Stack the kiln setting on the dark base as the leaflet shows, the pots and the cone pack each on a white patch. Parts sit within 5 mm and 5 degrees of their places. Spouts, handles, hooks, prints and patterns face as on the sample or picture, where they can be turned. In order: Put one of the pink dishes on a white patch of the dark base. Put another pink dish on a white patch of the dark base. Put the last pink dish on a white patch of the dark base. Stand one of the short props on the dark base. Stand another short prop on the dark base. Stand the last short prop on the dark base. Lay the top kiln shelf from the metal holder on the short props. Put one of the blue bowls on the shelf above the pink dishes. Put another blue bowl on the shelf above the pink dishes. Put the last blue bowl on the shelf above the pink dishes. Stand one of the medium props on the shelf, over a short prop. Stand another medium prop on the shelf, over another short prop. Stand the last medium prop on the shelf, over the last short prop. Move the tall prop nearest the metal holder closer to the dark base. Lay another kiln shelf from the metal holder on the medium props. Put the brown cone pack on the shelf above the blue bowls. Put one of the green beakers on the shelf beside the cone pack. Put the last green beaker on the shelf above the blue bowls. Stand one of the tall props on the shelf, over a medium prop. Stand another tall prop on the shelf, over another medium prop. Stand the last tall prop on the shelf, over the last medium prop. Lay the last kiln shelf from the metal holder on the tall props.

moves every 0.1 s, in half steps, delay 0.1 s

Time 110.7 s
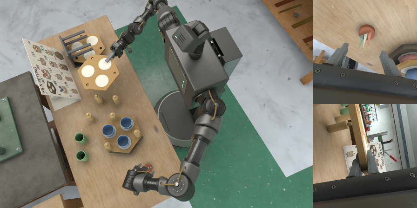C570 R420827430442505419497400496012e500814535 L486851275520591537412500548076e528759250

R480478379
R486478378
R494478376
R504478375
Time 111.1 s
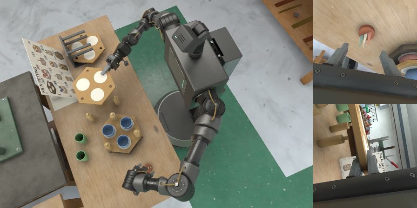C570 R417824406442505419497400496012e490831516 L486851275520591537412500548076e528759250

R519478374
R534478379490498506500
R550476383
R563476389
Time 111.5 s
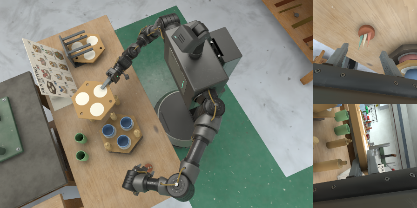C570 R422823383441505419497400497012e488846492 L486851275520591537412500548076e528759250

R574476395491498507500
R583478403
R588480410
R593482413e598528393
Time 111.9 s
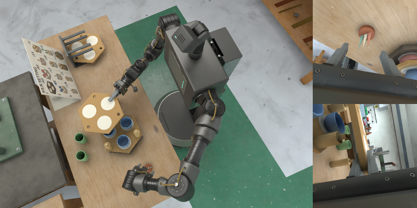C570 R437820363441504419498400497012e502856467 L486851275520591537412500548076e528759250

R589484420490498506500e602516402 L502498501
R582492428
R566504444
R549514457492498505500
